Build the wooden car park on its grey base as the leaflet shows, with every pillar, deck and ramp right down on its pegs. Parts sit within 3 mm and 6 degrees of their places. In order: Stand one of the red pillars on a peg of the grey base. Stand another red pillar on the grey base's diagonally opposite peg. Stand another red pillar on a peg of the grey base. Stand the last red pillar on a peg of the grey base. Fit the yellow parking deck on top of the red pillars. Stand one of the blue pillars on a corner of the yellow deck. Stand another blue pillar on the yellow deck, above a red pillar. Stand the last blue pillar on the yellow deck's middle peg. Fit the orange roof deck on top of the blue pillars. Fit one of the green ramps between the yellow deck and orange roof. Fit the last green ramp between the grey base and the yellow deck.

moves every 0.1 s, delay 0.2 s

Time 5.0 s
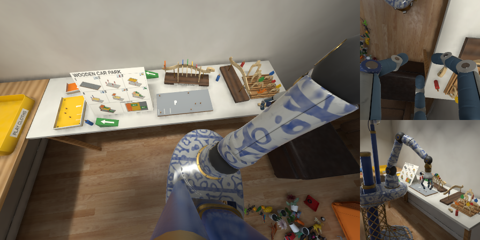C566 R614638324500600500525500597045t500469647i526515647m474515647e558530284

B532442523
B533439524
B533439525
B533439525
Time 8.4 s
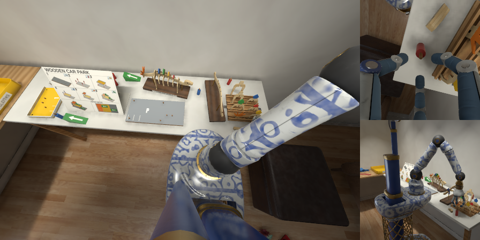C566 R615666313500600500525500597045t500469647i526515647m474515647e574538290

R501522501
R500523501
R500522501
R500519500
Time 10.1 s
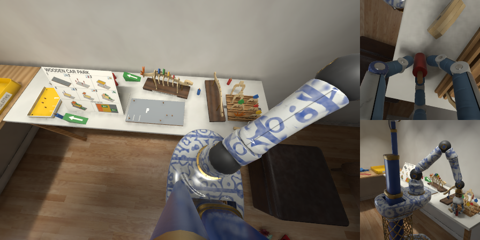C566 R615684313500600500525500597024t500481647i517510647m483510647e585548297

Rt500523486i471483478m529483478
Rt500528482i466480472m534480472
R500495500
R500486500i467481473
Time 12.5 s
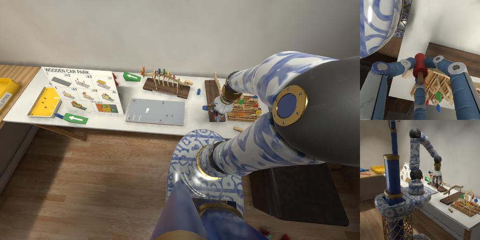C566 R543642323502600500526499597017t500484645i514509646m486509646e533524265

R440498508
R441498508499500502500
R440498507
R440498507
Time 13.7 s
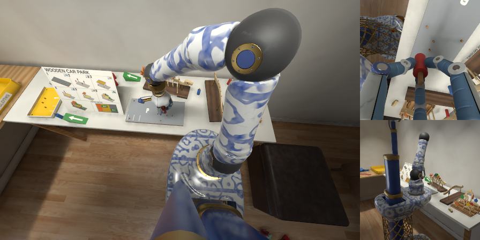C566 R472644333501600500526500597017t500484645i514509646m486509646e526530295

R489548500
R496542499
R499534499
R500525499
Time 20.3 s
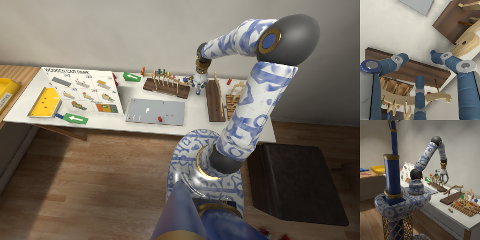C566 R528650375502600505515495599046t500469647i527515647m473515647e550539311

R548489530502497499500
R548488531502497499500
R548488531502497499500e521517510
R548488530502498499500e521519511
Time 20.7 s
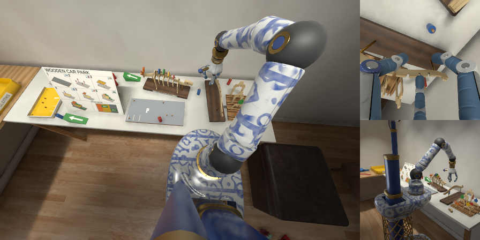C566 R548645387503600507510493599046t500469647i527515647m473515647e558543313

R549489530502498498500e519521513
R548489530502497498500
R548493531
R548499531502498499500
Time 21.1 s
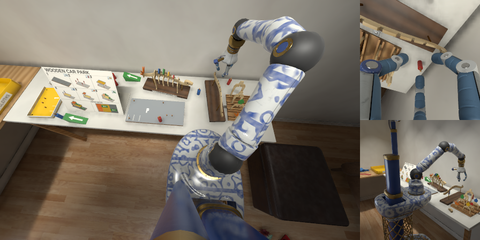C566 R568639400504600509506491599046t500469647i527515647m473515647e567551318

R543514528502498499500
R536529523502498498500
R524542516502498498500
R513547509
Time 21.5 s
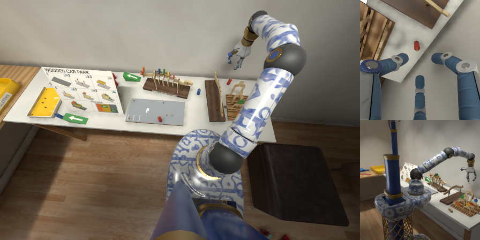C566 R588639412504599511503489599046t500469647i527515647m473515647e573565326

R504544503501499499500
R500538500501499499500
R499528500
R500520500501499500500
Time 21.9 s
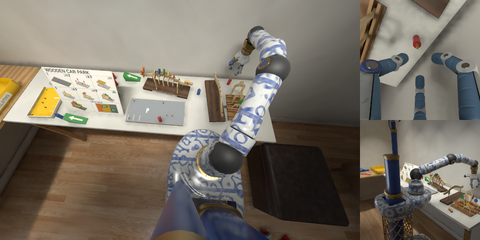C566 R595657416505599512500488599046t500469647i527515647m473515647e575577332

R500510500
hold
R499500499
hold
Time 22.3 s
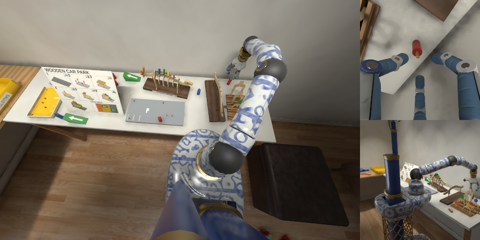C566 R595666417505599513499487599046t500469647i527515647m473515647e576580333

hold
R501505500
R502511500
R502518500
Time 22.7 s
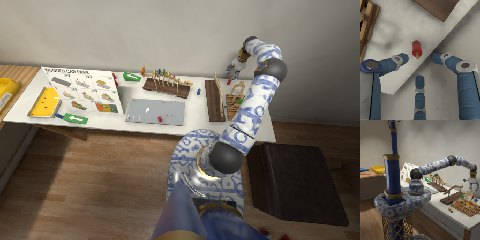C566 R595667416505599513499487599046t500469647i527515647m473515647e576580333

R502522500
R501523500
R501522500
R501519500
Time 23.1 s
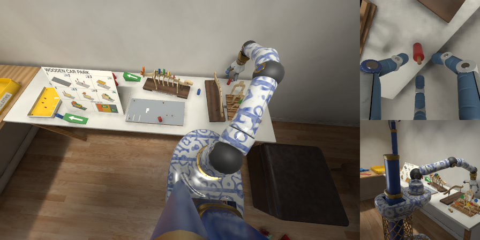C566 R596673416505599513499487599046t500469647i527515647m473515647e577584334

R500516499e504511502
R500512500
R500508500
R500504500
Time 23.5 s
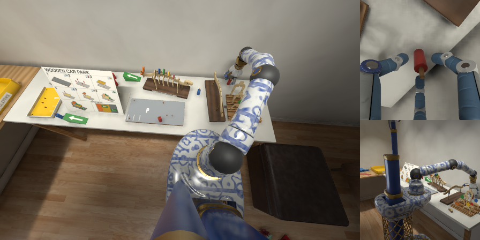C566 R596682416505599513499487599046t500469647i527515647m473515647e578589335

hold
hold
hold
Rt500506500i494497500m505497500
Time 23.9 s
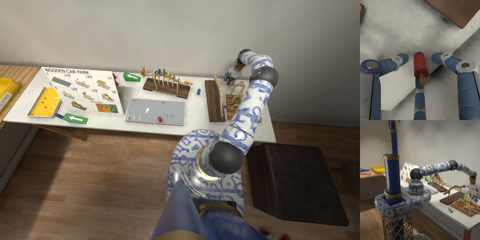C566 R596684416505599513499487599046t500469647i527515647m473515647e578591335

Rt500512500i489494500m510494500
Rt500512500i489494500m511494500
Rt500512500i489493500m511494500
Rt500505498i493496497m506497497
Rt500513493i482490489m517490490
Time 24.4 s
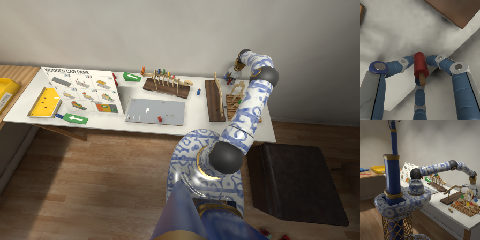C566 R596684416505599513499487599024t500481647i517510647m482510647e578591335

Rt500523486i471483477m529483478
Rt500528482i466480471m534481472
R500495500i467481472
R500487500i467481473
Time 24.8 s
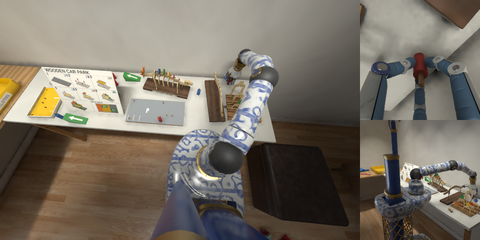C566 R596684416505599513499487599017t500484646i514508646m485508646e578591335

R500476500m533481474
R500466500
R500457500
R500450499
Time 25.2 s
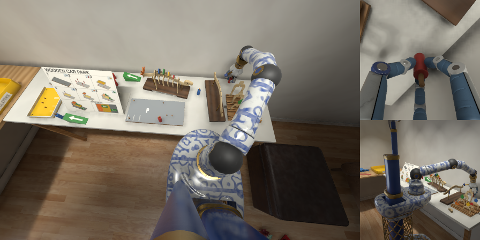C566 R596677416505599513499487599017t500484645i514508646m485508645e578587334

R500447497
R499446493
R497450484
R494455474500499500500
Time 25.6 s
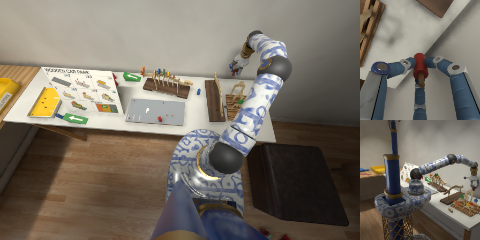C566 R596656415505599513499487599017t500484645i514508646m485508645e577577331

R493463463e502455465
R491472455e501456460
R490481452499500500500e497460459
R490488453
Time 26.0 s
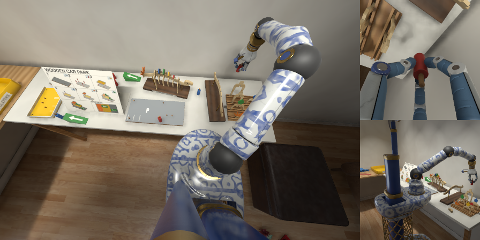C566 R593639404506599514498486599017t500484645i514508646m485508645e576559320

R491492457
R493494463
R495496471
R496497478
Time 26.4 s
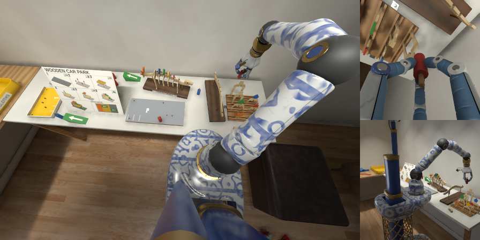C566 R589634385506599514498486599017t500484645i514508646m485508645e573544304

R498498486
R499499494
R500500499
hold
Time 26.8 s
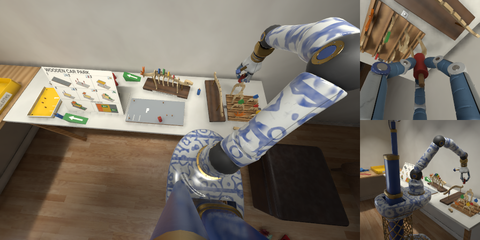C566 R588633377506599513498487599017t500484645i514508646m485508645e570538296

hold
B500501500
B500504500
B500508500
B500513500
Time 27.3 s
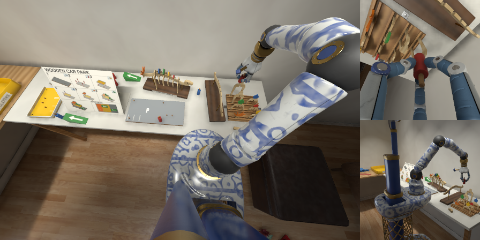C566 R588633377506599513498487599017t500484645i514508646m485508645e570538296

B500518500
B500523500
B500527500
B499531500
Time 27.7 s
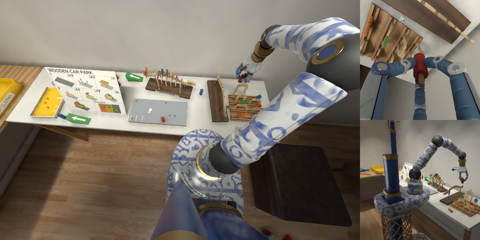C566 R588633377506599513498487599017t500484645i514508646m485508645e571538296

B499535500
B500539499
B500542499
B500546500
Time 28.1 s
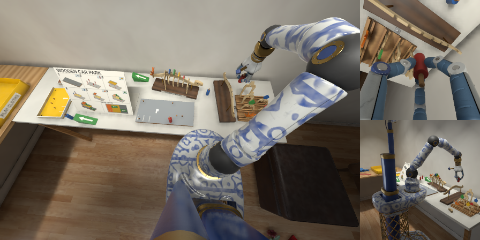C566 R588633377506599513498487599017t500484645i514508646m485508645e572538296

B499549500
B499552500
B499554500
B500556500
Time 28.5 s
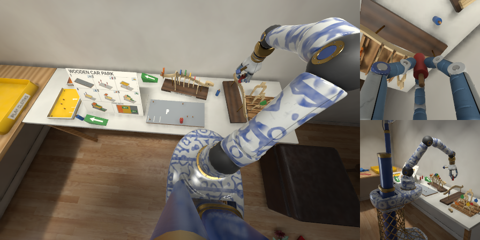C566 R588633377506599513498487599017t500484645i514508646m485508645e573538296

B500558499
B500560499
B499561500
B499563500
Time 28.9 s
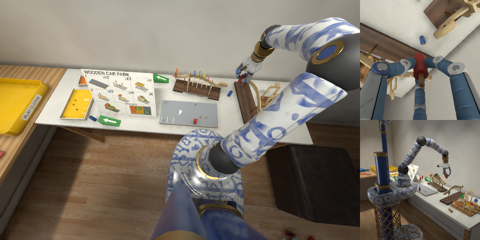C566 R588633377506599513498487599017t500484645i514508646m485508645e573538296

B499563500
B500563499
B500562499
B500562499
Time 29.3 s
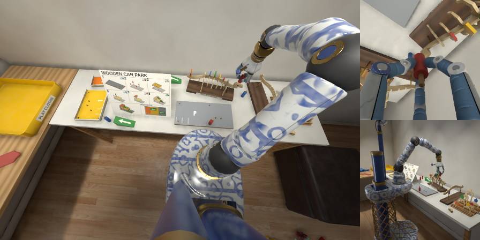C566 R588633377506599513498487599017t500484645i514508646m485508645e574538296

B499562500
B499561500
B499559500
B500557500
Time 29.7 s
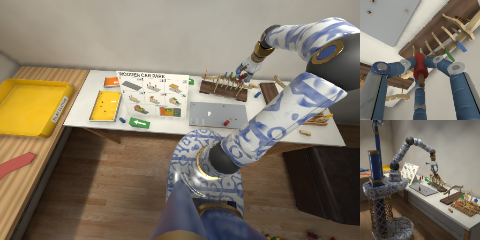C566 R588633377506599513498487599017t500484645i514508646m485508645e574538296

B500554500
B500552500
B499550499
B499547499
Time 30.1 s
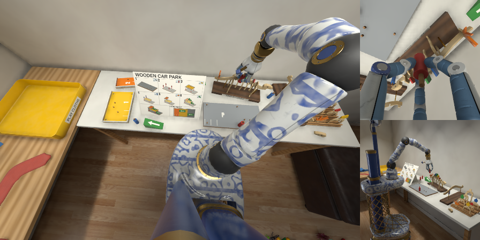C566 R588633377506599513498487599017t500484645i514508646m485508645e573538296

B499543500
B500540500
B500536500
B500532500
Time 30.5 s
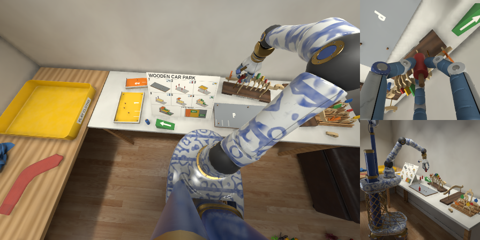C566 R588633377506599513498487599017t500484645i514508646m485508645e572538296

B500528500
B500524500
B500519500
B500515500
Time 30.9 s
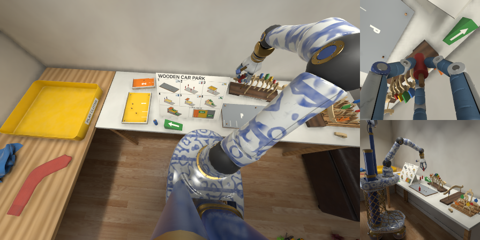C566 R588633377506599513498487599017t500484645i514508646m485508645e572538296

B500510500
B500506500
hold
hold
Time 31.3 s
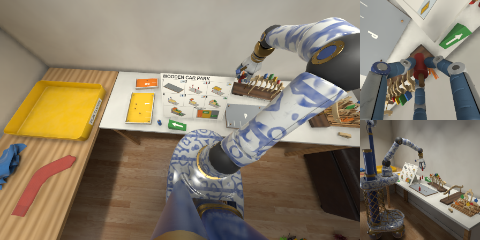C566 R588633377506599513498487599017t500484645i514508646m485508645e571538296

hold
hold
R506506500500496500500
R513513501499491500500
R519520501498483500500
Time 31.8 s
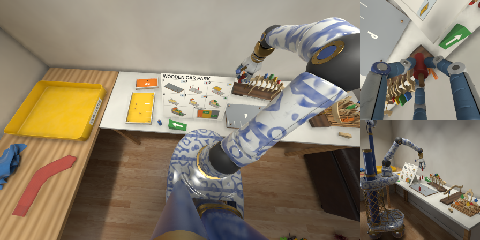C566 R588633377506599513498487599017t500484645i514508646m485508645e570538296

R521525500498477499500
R521529498498472499500
R517531496498468500500
R510532492498466500500
